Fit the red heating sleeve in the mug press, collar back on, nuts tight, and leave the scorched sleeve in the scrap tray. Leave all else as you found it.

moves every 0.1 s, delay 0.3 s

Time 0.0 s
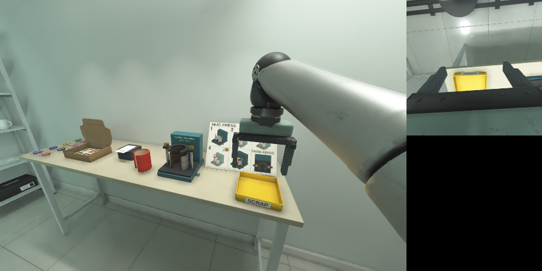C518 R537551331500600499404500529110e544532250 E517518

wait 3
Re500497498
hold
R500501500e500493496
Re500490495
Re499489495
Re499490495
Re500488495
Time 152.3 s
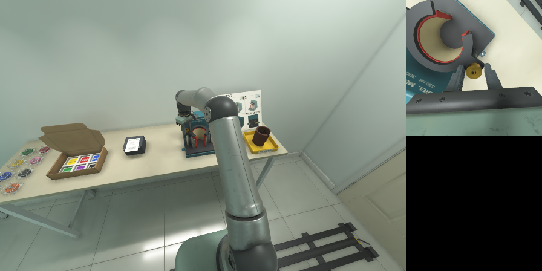C543 R475646414500600500462500408038e516559338 E489543

R500500500500442500500
R500500500500442500500
R500500500500443500500
R500500500500443500500
R500500500501442500500e514508506
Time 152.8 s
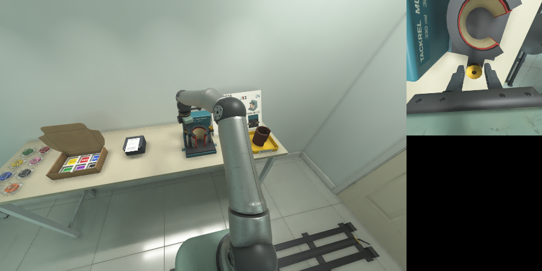C543 R475645414500600500566500425038e523562341 E489543

R500500500501442500500
R500500500500455499500
R500500500500478499500
R500501500500493500462
R500500500
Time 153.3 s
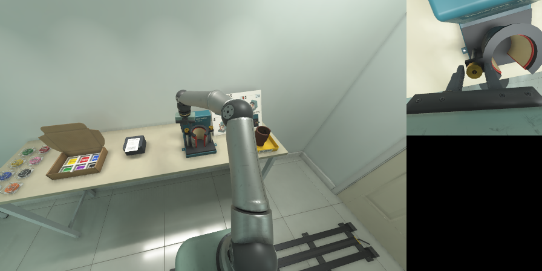C543 R475645414500600500597500524038e529566344 E489543

hold
hold
R500500500500514500500
R500500500500537501500
R500500500500552501500
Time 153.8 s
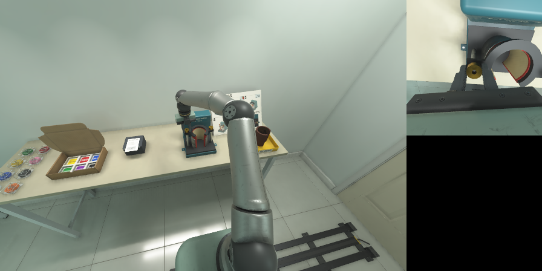C543 R475645414500600500593500536028e529566344 E489543

R500500500500557500500
R500500500500558501500
R500500500500558501500
R500500500500558501500
R500500500500558500500
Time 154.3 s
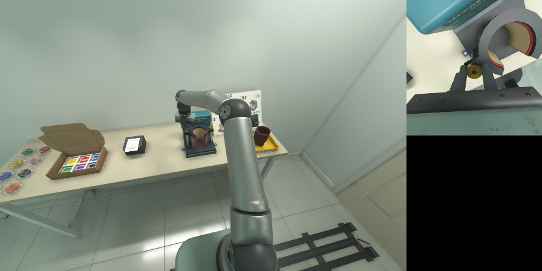C543 R475645414500600500590500456028e524563342 E489543

R500500499500557500500
R500500499500557501500
R500500499500558501500e491496496
R500500499500558500500
R500500499500557500500
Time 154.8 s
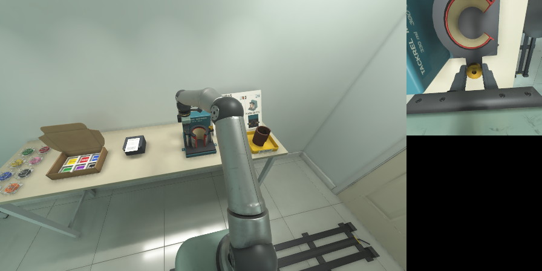C543 R475645414500600500500500400028e517560338 E489543

R500500499500557500500
R500500499500558500500
R500500499500558501500
R500500499500558501500
R500500499500557501500
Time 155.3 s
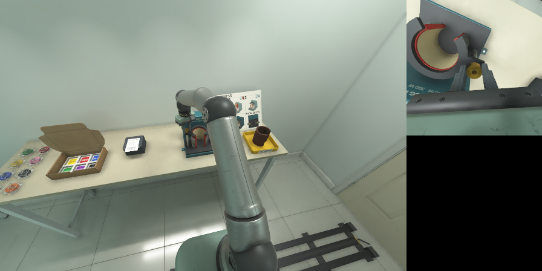C543 R475646414500600500410500456028e510558335 E489543

R500500499500557501500
R500500499500558501500
R500500499500558501500
R500500499500558501500
R500500499500557501500
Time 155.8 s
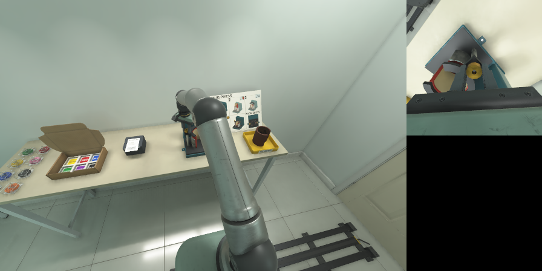C543 R475646414500600500421500562028e503558332 E489543

R500500499500557500500
R500500499500558500500
R500500499500558500500
R500500500500558500500
R500500500500557500500
